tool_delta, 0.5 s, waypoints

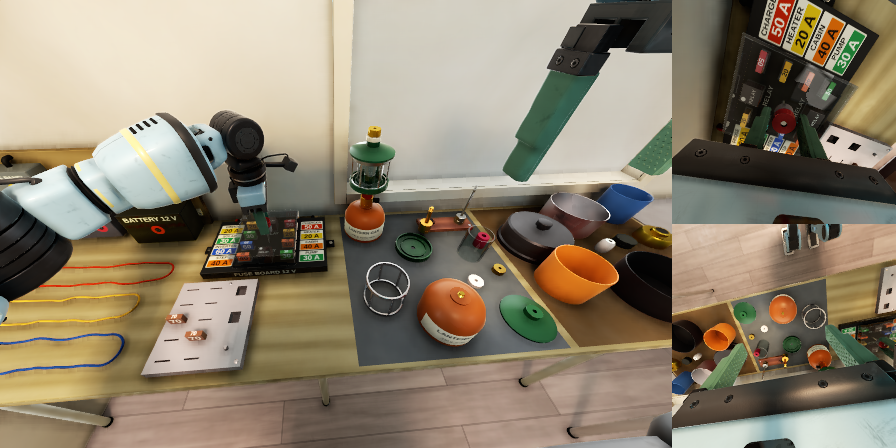R 210 88 172, 0 100 0, -100 0 -8, 110. L -171 361 392, 1 100 0, 23 0 -97, 37. Base. Camera 450, 0 68 73, 100 0 0

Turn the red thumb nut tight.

R500500500 L500500499500500544463 B500500500
